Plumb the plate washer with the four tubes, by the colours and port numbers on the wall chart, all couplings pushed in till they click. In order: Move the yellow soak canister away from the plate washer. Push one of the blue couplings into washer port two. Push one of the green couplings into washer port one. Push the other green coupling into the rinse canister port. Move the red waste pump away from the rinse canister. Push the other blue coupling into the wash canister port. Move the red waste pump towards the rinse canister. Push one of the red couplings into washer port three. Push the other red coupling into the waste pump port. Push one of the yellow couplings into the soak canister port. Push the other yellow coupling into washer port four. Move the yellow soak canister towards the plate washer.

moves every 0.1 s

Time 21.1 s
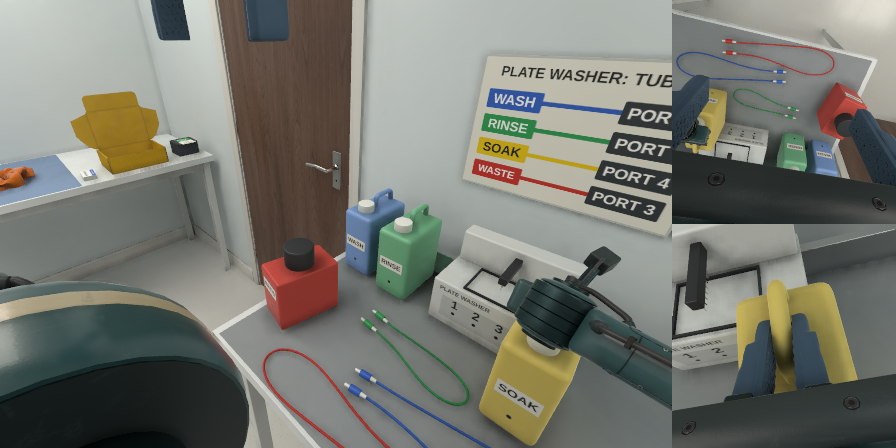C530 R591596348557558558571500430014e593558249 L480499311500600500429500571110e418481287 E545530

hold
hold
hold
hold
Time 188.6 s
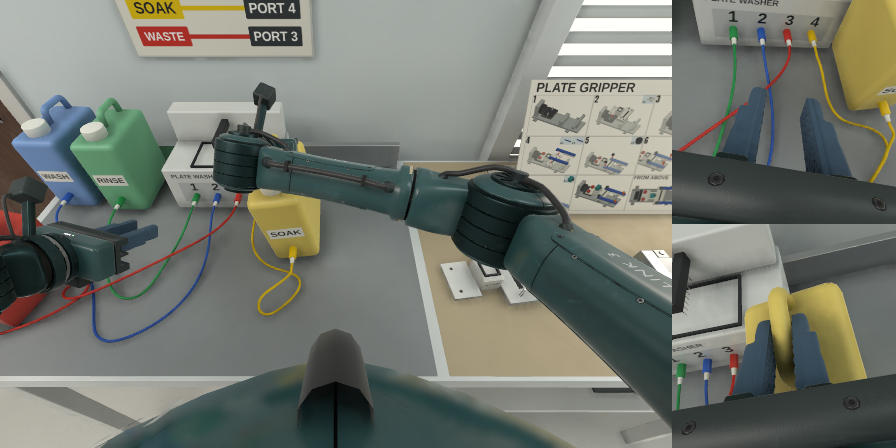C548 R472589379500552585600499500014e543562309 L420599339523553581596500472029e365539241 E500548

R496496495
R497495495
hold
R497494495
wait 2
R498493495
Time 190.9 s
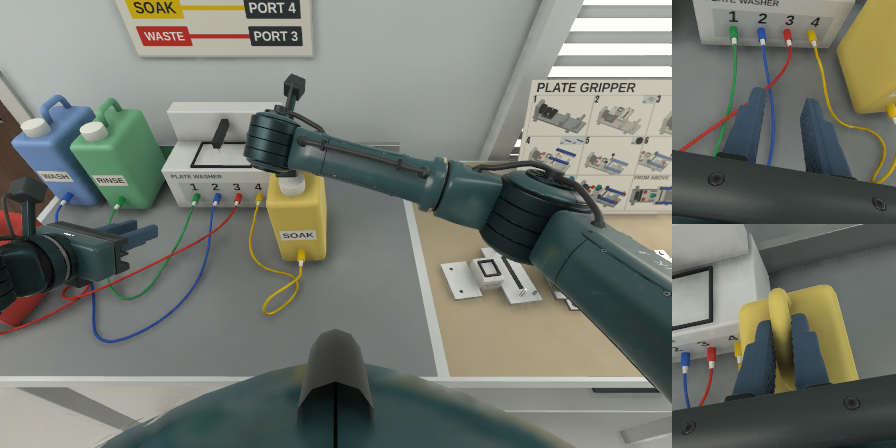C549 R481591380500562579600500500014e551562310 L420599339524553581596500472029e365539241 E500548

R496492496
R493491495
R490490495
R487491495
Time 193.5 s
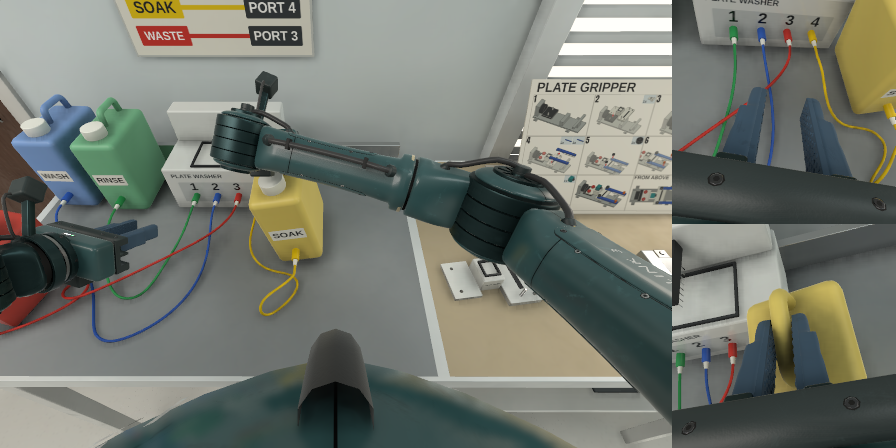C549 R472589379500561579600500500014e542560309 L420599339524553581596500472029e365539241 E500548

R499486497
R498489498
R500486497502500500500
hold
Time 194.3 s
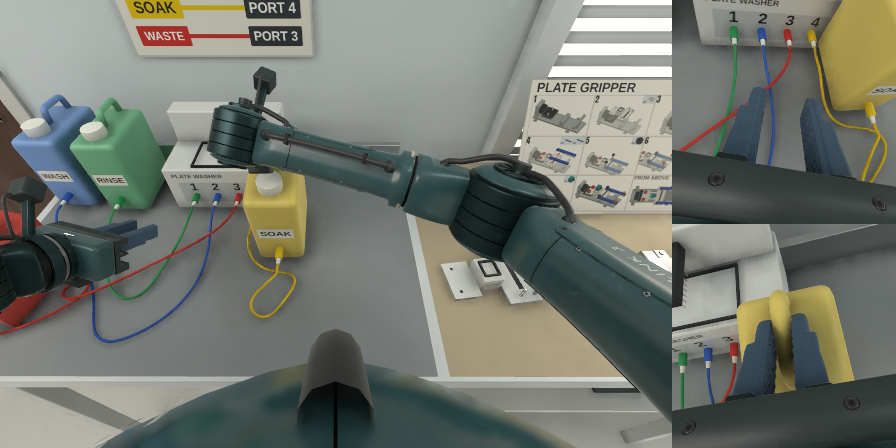C549 R472588378500562579600499500014e542560309 L420599339524553581596500472029e365539240 E500548

R501492495
R502495494
R502497494
R501498496
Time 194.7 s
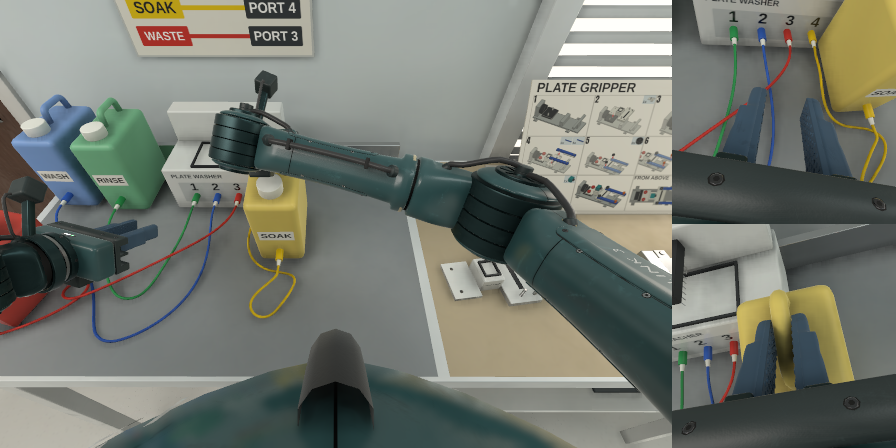C549 R472588377500561579600500500014e543561309 L420599339524553581596500472029e365539241 E500548

R501501498
R502504500500500500500
R503505501
R503506500
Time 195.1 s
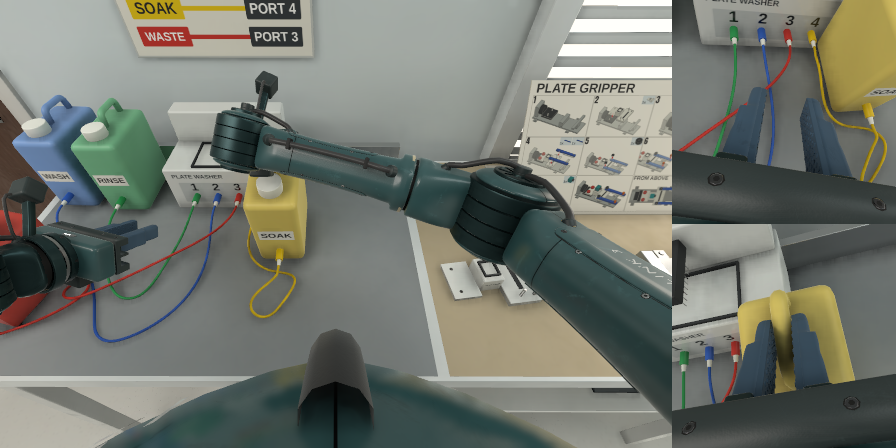C548 R472589378499561579600501500014e542561309 L420599339524553581596500472029e365539241 E500548

R503509501501500499538
R503509500
hold
hold
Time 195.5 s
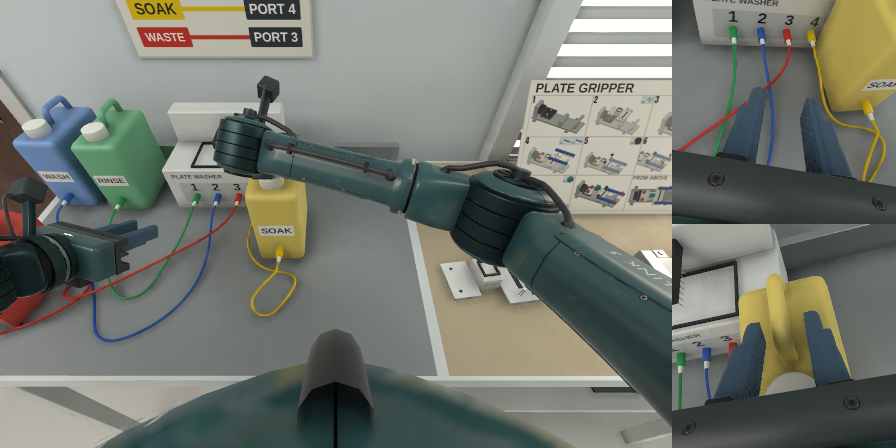C548 R472590379499561580600500500036e542562309 L420599339524553581596500472029e365539241 E500548

hold
hold
R501501499
R500497496
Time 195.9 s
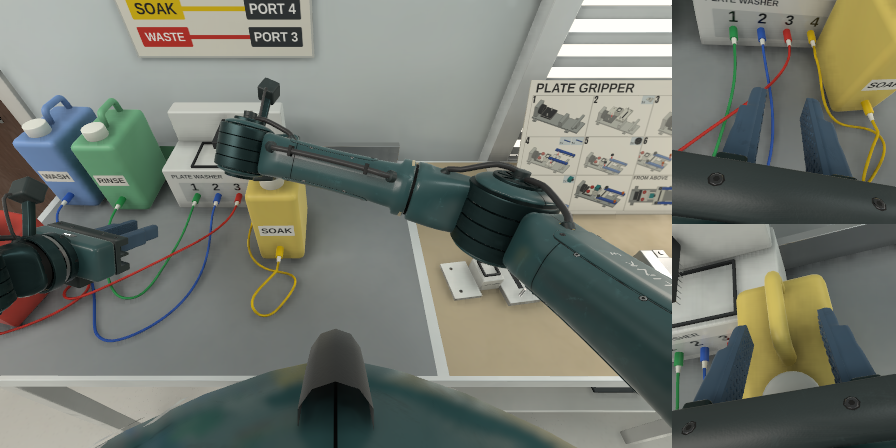C548 R472591379500561580600500500052e543562309 L420599339524553581596500472029e365539241 E500548

R500492491
R500484484
R501478479
R501475476
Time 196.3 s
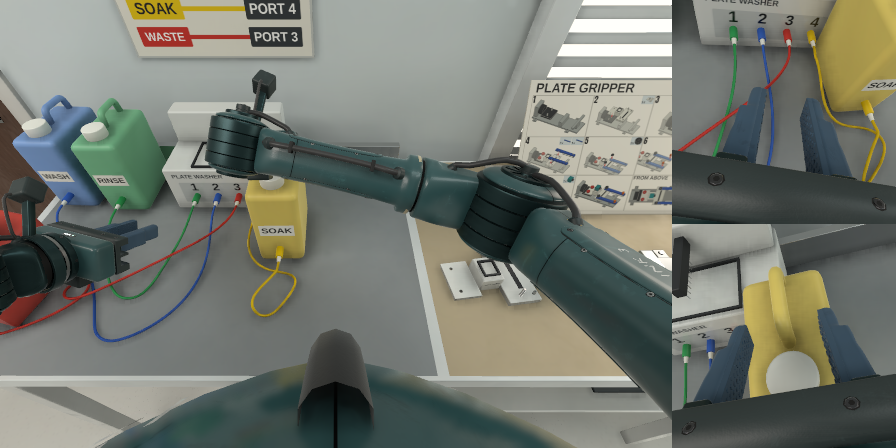C548 R472585372500560580600500501052e545560310 L420599339524553581596500472029e365539241 E500548

R500476476
R500481482
R500488489
R500495495
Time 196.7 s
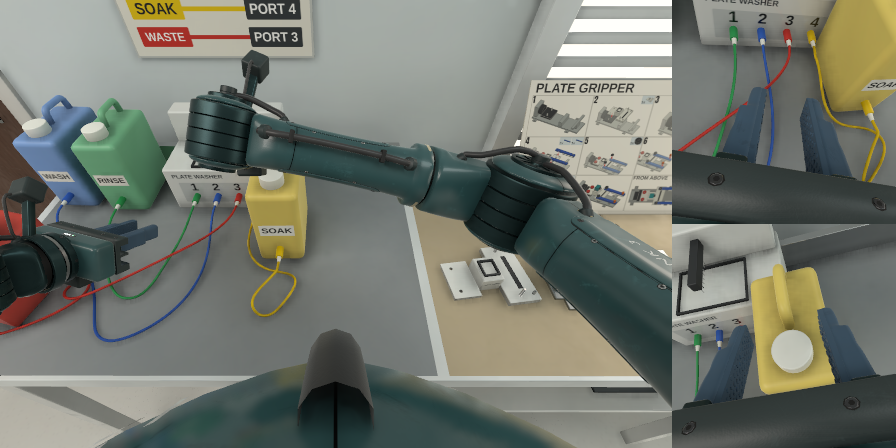C548 R472576365500561580600500500052e545558311 L420599339524553581596500472029e365539241 E500548

hold
R500500500
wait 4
R500502501
R500503501
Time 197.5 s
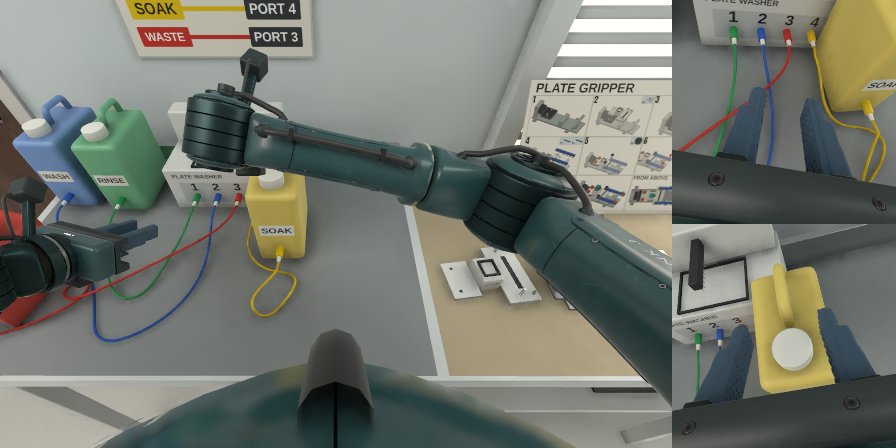C548 R472576364500561579600500500052e545558311 L420599339524553581596500472029e365539241 E500548

hold
hold
hold
R505501499500499500500
R512502497501498500500
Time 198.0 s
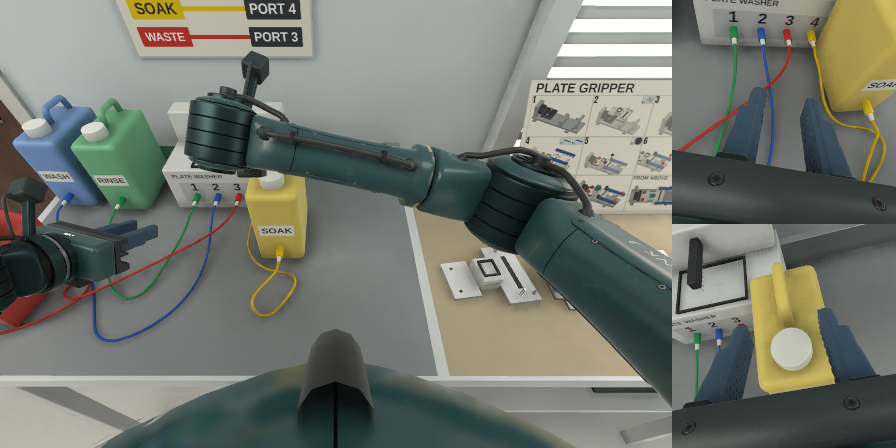C548 R472577364500561580600500500052e546558311 L420599339524553581596500472029e365539241 E500548

R523503494501497500500
R533504492501496500500
R542506491501496500500
R547507489501496500500
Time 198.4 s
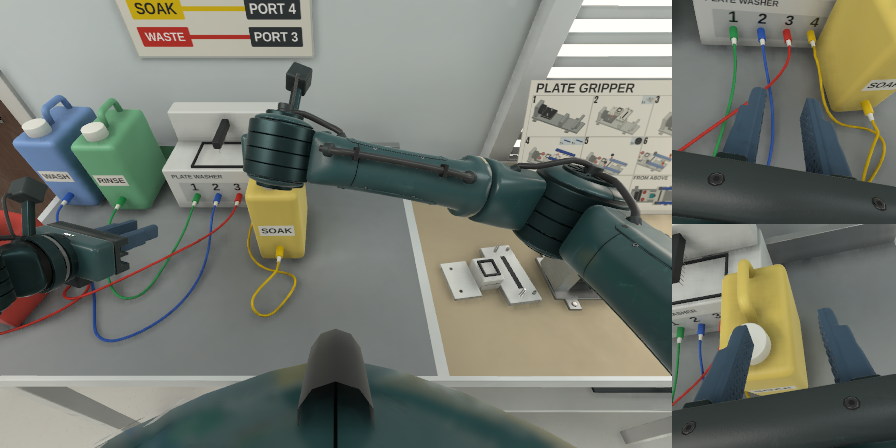C548 R484578361495559580600500506052e563561311 L420599339524553581596500472029e365539241 E500548

R549507488501497500500
R549508488501497500500
R549509488501497500500
R550510488501498500500
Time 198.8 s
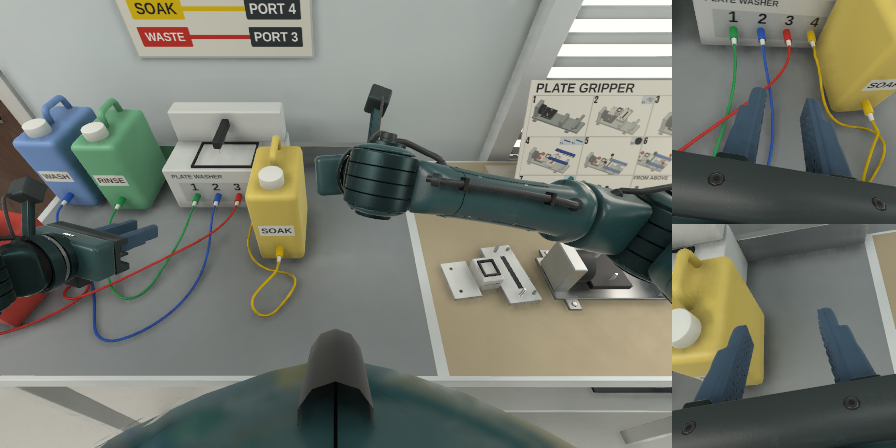C548 R508582355490557581599500512052e587564304 L420599339524553581596500472029e365539241 E500548

R549509489501498500500
R549510489500498500500
R549510488500498500500
R548511488501497500500
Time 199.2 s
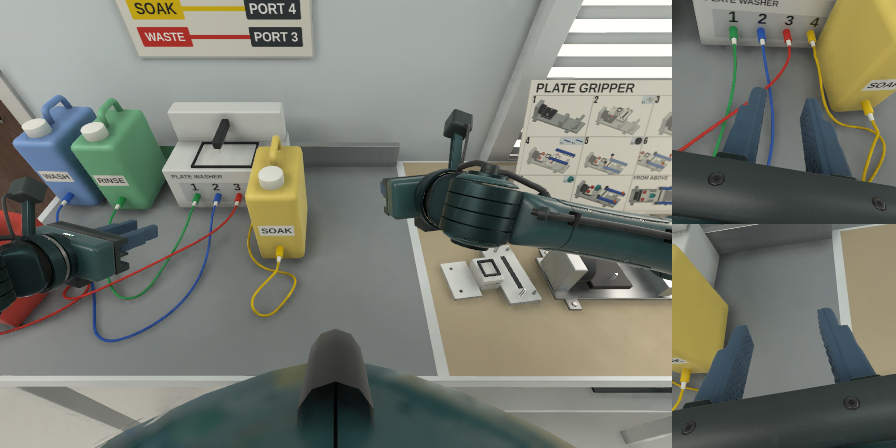C548 R530586350488557581599500515052e609562288 L420599339524553581596500472029e365539241 E500548

R548511489501497500500
R548511489501498500500
R548511488501498500500
R548513488501497500500
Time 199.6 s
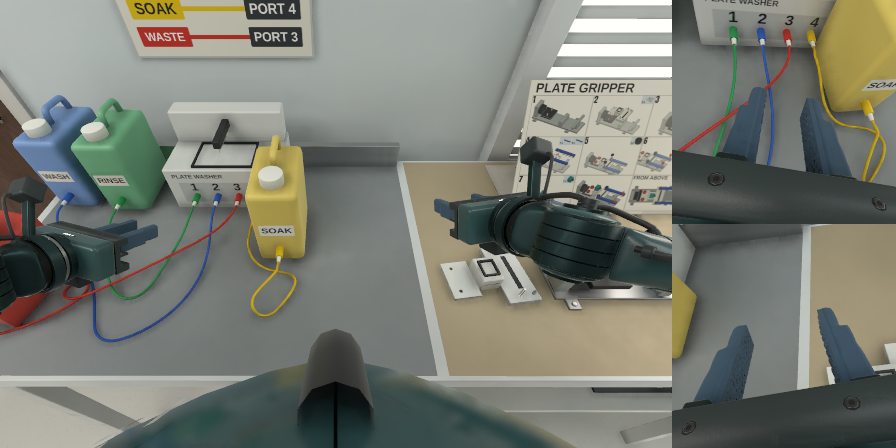C548 R551591345484555582598500519052e626555266 L420599339524553581596500472029e365539241 E500548

R548513488501496500500
R548513489501496500500
R543512490501497501500
R536511491501497501500
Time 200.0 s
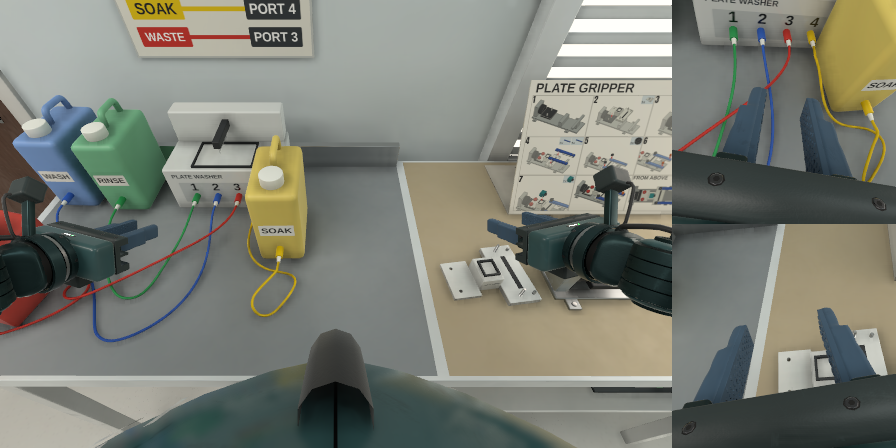C548 R571597340480553582597500524052e634543246 L420599339524553581596500472029e365539241 E500548

R526508493500497500500
R517505496500498500500
R508502499
R502501500
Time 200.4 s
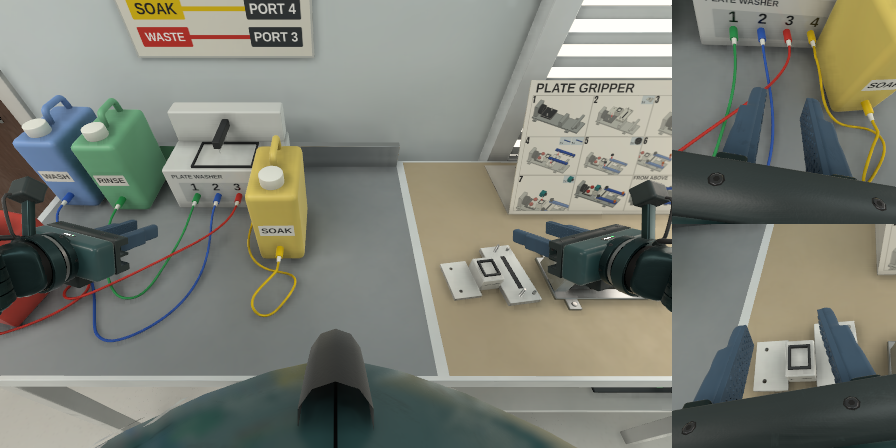C548 R579599338477553582596500527052e634538239 L420599339524553581596500472029e365539241 E500548

hold
hold
hold
hold
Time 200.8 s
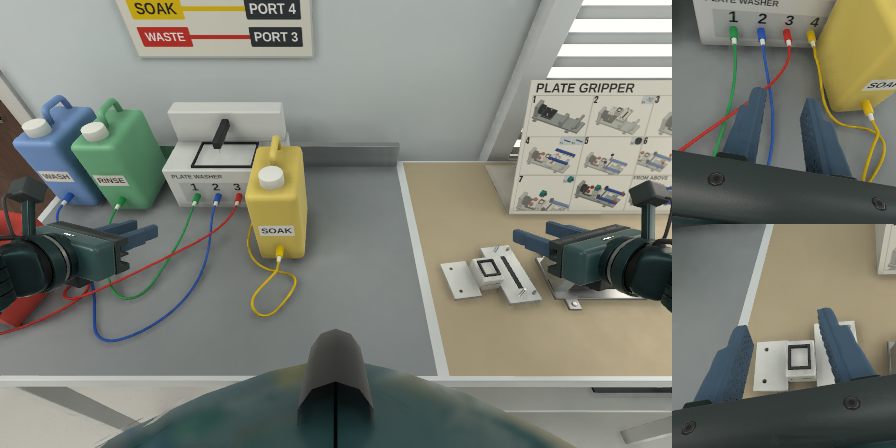C548 R579599338477553582596500527052e634538239 L420599339524553581596500472029e365539241 E500548

hold
hold
hold
hold
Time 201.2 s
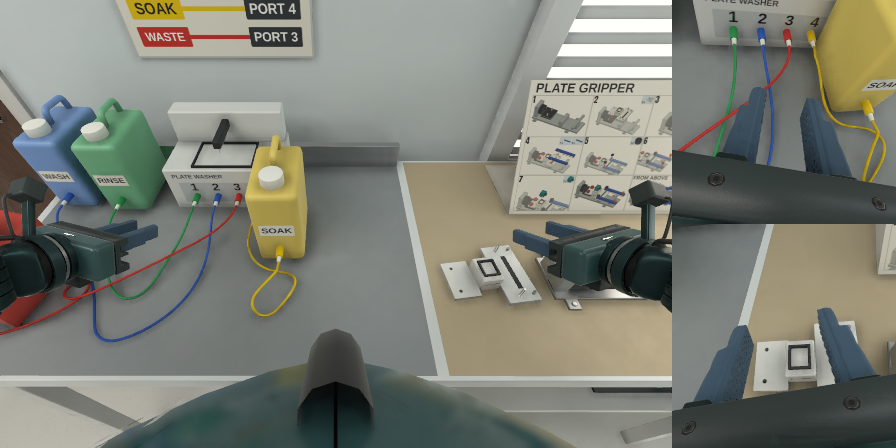C548 R579599338477553582596500527052e634538239 L420599339524553581596500472029e365539241 E500548

done
